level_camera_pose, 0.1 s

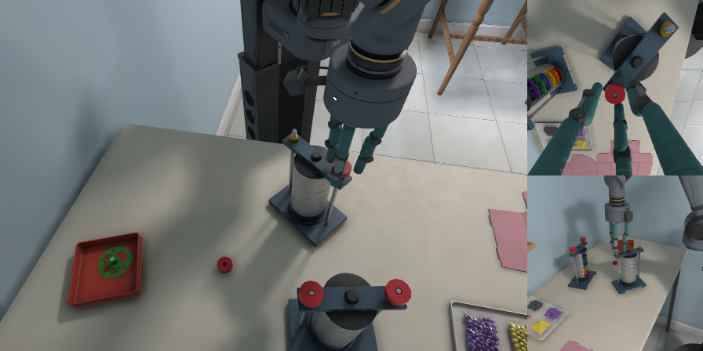R 120 433 330, -1 100 0, -52 0 86, 41. Base. Camera 657, -2 81 59, 100 2 0
R530608333499600500448500586041 B500500500

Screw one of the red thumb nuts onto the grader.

R530608333499600500417499555041
